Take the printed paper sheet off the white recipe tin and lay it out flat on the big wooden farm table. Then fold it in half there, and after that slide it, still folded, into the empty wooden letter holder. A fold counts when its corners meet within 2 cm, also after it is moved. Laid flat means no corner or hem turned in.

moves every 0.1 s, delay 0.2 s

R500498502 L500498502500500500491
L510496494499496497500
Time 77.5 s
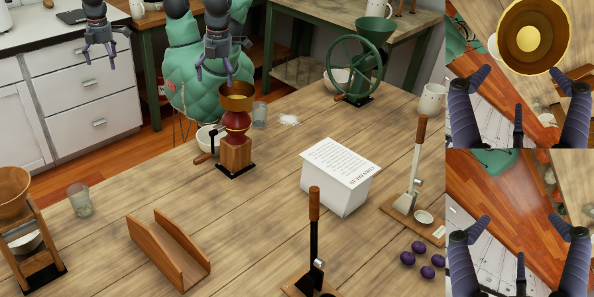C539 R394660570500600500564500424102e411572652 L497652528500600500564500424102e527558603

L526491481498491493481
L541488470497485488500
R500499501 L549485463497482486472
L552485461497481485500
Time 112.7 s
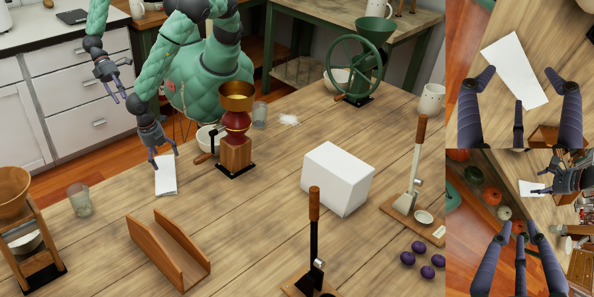C539 R401699576550564442542424451032e394595666 L446728520524597504596476517090e478601548

hold
hold
R485494510503500503500 L502500487
R470490518507500506500 L503500473500500500497
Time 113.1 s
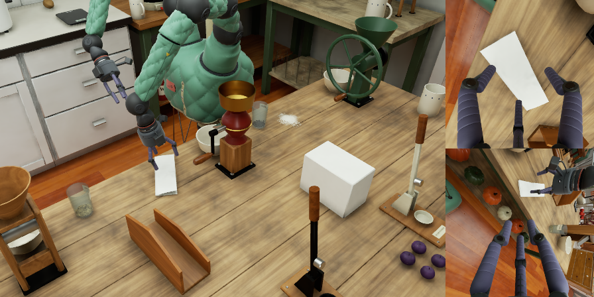C539 R401698576550564442542424451032e395595667 L446728520524597504596476517090e478601548

R456485525509500508500 L504501462
R452485528511500509500 L505501458500500500496
R451485529511500509500 L505501457
R450485530512500509500 L505502458499501500500
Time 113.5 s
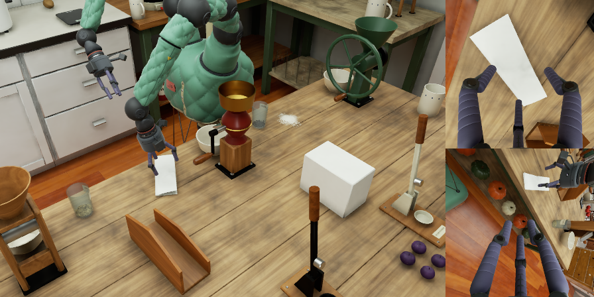C539 R392695581546571446546429447032e394592669 L447728512524597504596476517086e479603546

R450484530512500509500 L504513470
R450484530512500510500 L503525483
R450484530512500510500 L501529495
R450484530512500510500 L500525499
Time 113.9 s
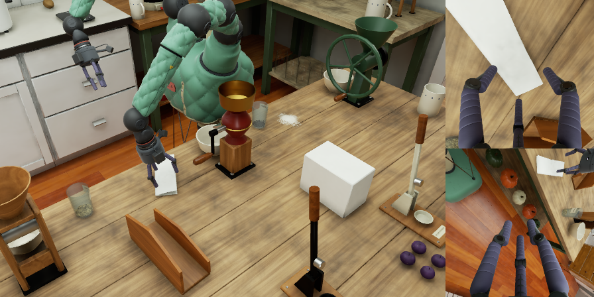C539 R376691590539581456553441439032e392587673 L449731499524597504596476516086e479609541

R450484530512501509500 L500515501
R452485529511501509500
R465488521
R480493512505500504500 L501504503
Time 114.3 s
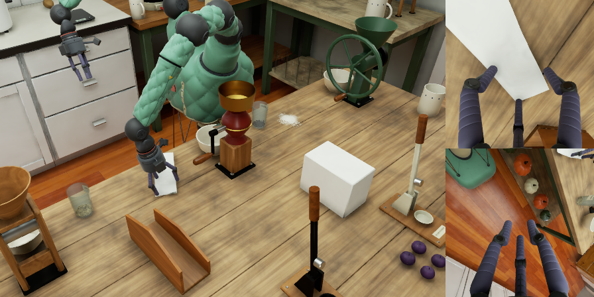C539 R360686599529589466558455432032e391585676 L449738498524597504596476516087e478615539

L500503511
L499503520
L498503529
L497502534
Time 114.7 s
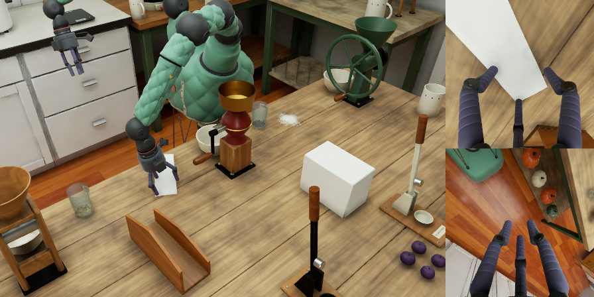C539 R353684602525592471560462430032e389584677 L448738499523597503596477516086e478615539

L497502535
L497502534
L497502534
L498502533
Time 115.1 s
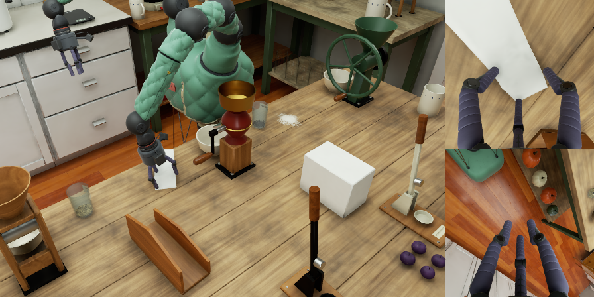C539 R353684603525592471560462430032e389584677 L447738508523597502596477517086e477612542

L499501525
L500499516502500499503
L502484509
L502470505
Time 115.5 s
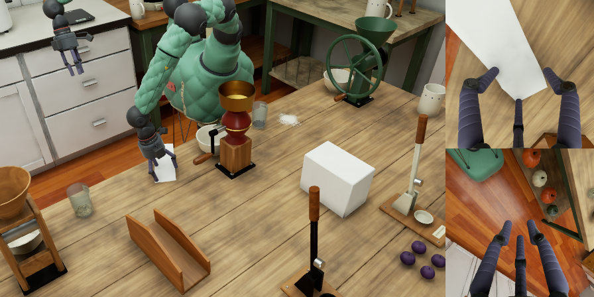C539 R353684603525592471560462430032e389584677 L446738516523597502596477517086e476609544

L502468502
hold
hold
hold
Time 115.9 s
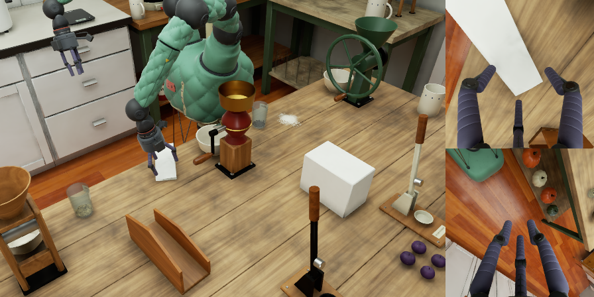C539 R353684602525592471560462430032e389584677 L446731517524597504596476516090e477604546

hold
hold
hold
hold
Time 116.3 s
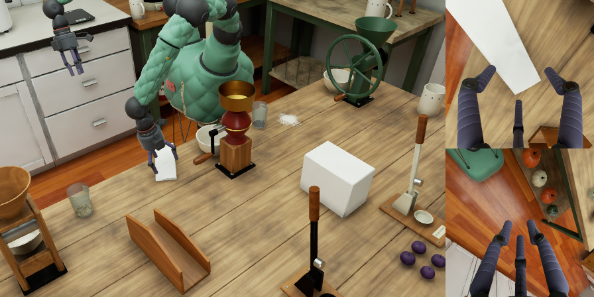C539 R353684602525592471560462430032e389584677 L446730517524597504596476516090e478603547

L494498511500502494492
L487498522500505487484
L482499531500507481500
L479499534500507478475
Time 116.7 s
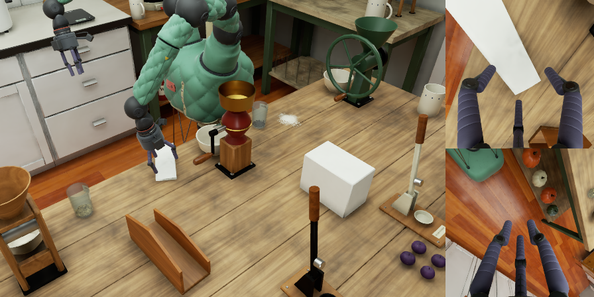C539 R353684602525592471560462430032e389584677 L445730519527596504595473515090e477603547

R500499501 L479498534500507478500
L479498535500507478484
L480498535500507478500
L480498535500507478491
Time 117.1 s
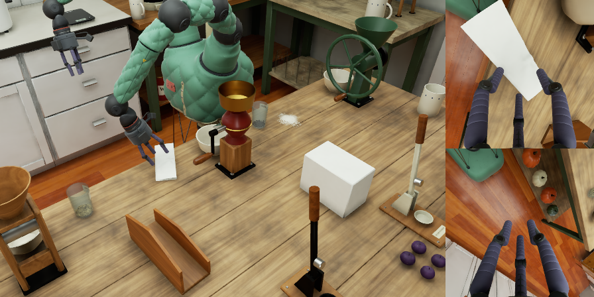C539 R353684602525592471560462430032e389584677 L439730529548588502587452508063e463609550

L480498534500507478500
L479498534500507478490
L479499533500507478500
L481501532500506478494
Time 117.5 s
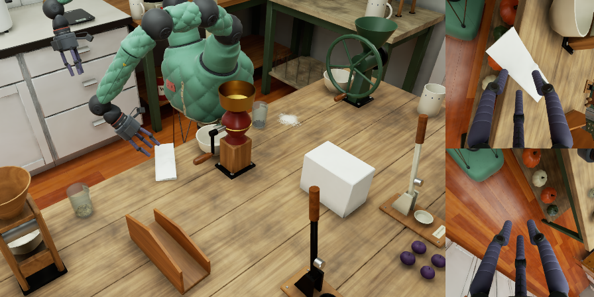C539 R353684602525592471560462430032e389584677 L432730539568573498573432501047e448618556

L484506527500505478500
L489513520500504478497
L494521512499502478500
L499526506498501479500
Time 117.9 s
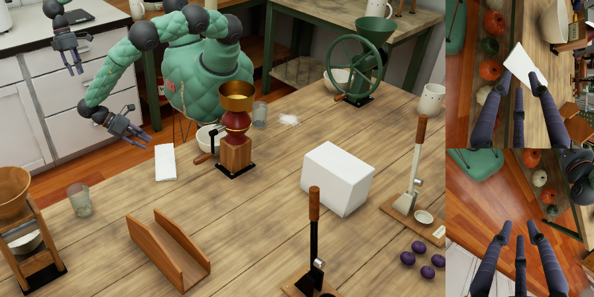C539 R353684603525592471560462430032e389584677 L425731549583555493555416497034e434631564

L502521503498500484500
hold
hold
hold
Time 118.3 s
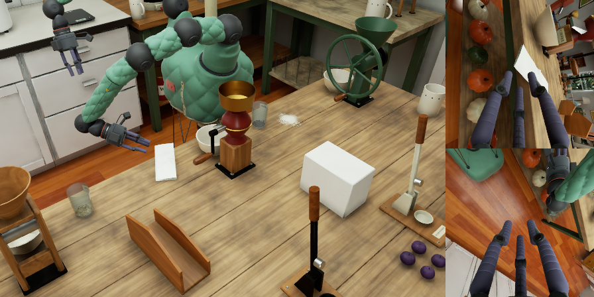C539 R353684603525592471560462430032e389584677 L424738551593535492535406497033e427652570

L501499500
hold
hold
L509504499500500501503
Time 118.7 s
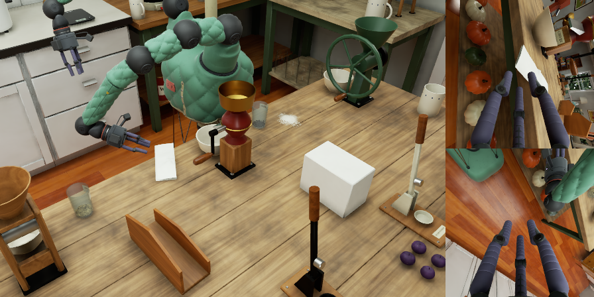C539 R353684603525592471560462430032e389584677 L424739551594534492534406497033e427655570

L516509498500499501500
L522510498
L522507497500499500500
L522502498
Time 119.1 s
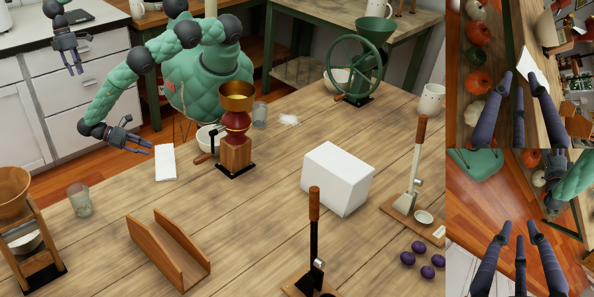C539 R353684603525592471560462430032e389584677 L427740551594534492534406497034e428655570

L521500499
L515495499
L509492500500500500490
L504491500
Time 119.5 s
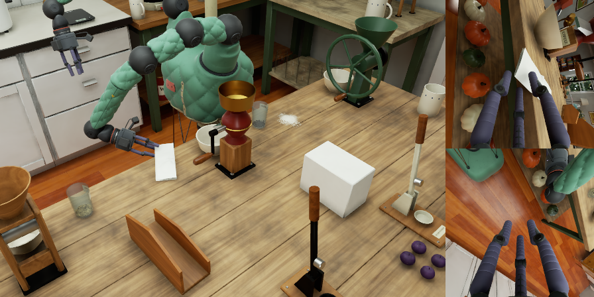C539 R353684603525592471560462430032e389584677 L433742550594534492534406498036e431654567

L501492500500500500481
L501494500
L501495500500500500488
hold
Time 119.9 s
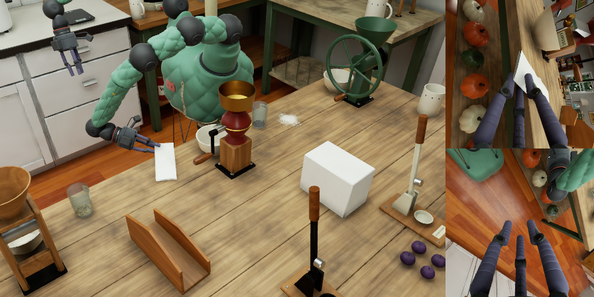C539 R353684603525592471560462430032e389584677 L434740550594534492534406498017e431651565

L501496500
hold
hold
hold
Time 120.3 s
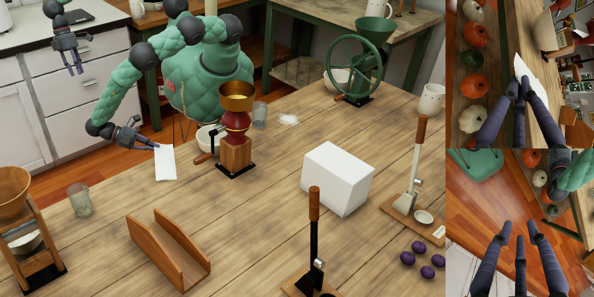C539 R353684603525592471560462430032e389584677 L434739550594534492534406498007e432650565

hold
hold
hold
L502499500
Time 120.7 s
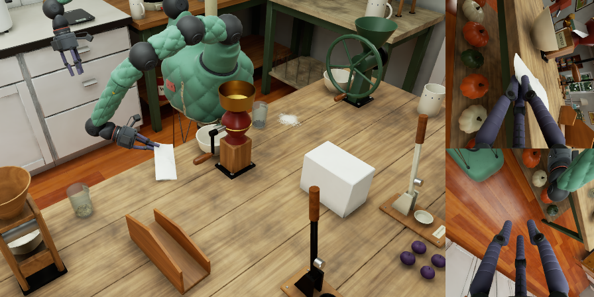C539 R353684603525592471560462430032e389584677 L434739550594534492534406498007e432650565

hold
hold
L501482500498498504500
L501466500496497508500
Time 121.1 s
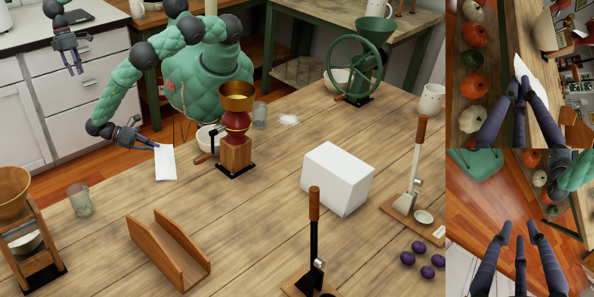C539 R353684603525592471560462430032e389584677 L434739550594534492534406498007e432650565

L500452496494495511500
L500450492494495512500
L499455487492493515500
L498462483491492517500
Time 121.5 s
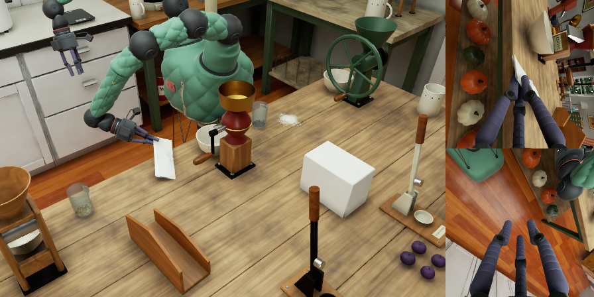C539 R353684603525592471560462430032e389584677 L434729549591541494541409503007e434639564

L498466479490491519500
L498468475489491520500
L497468469489491521500
L495468465489492521500
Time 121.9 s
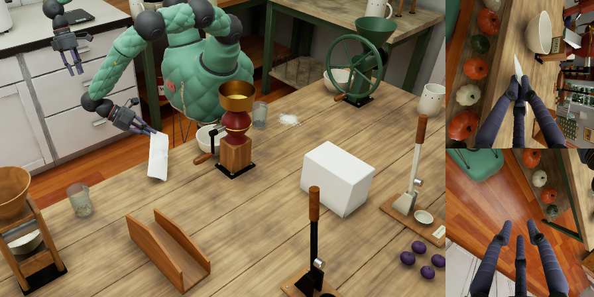C539 R353684603525592471560462430032e389584677 L434717544582557496556419516007e441621562

L493468460489492521500
L491469457489492520500
L490471455489491520500
L489473453489491521500
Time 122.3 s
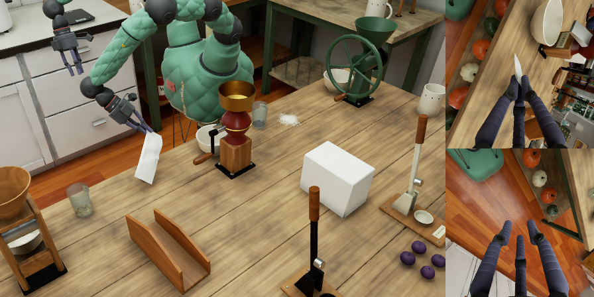C539 R353684603525592471560462430032e389584677 L432708532568573495571437531007e452606559

L488473451489491521500
L487473449488492521500
L486474447488492521500
L487475445488492521500
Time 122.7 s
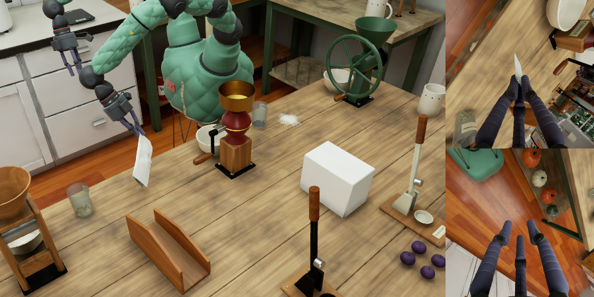C539 R353684602525592471560462430032e389584677 L428699517551586491579458545007e461598557

L489475444489491521500
L493476444489492521500
L499478443489492520500
L504479442490493518500
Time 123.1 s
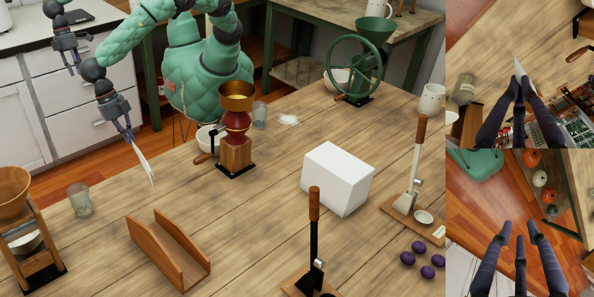C539 R353684602525592471560462430032e389584677 L424692500532593483581483557007e468594555

L512482440492494515500
L519484437494495511500
L526487437495497508500
L532489437495497507500
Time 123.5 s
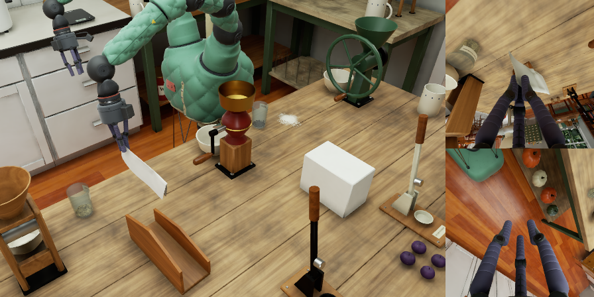C539 R353684602525592471560462430032e389584677 L426686481515596475577504563007e475593552

L537491439495498507500
L539493440496497507500
L541493441496497506500
L538494444496498506500
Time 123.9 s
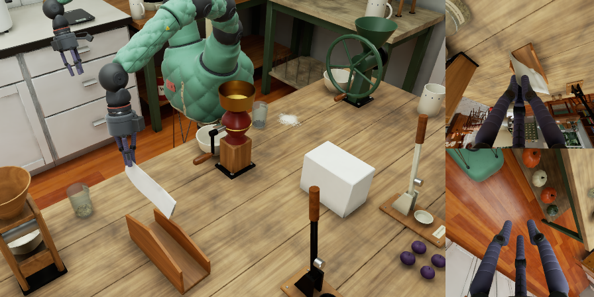C539 R353684602525592471560462430032e389584677 L436683461508595471574513566007e480597546

L528495460
L516496478
hold
hold
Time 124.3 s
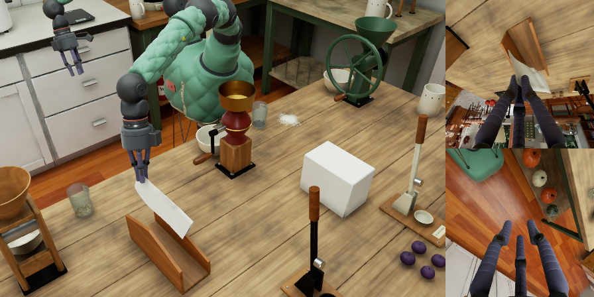C539 R353684602525592471560462429032e389584677 L448682444503595468572520567007e485603540

hold
hold
hold
hold
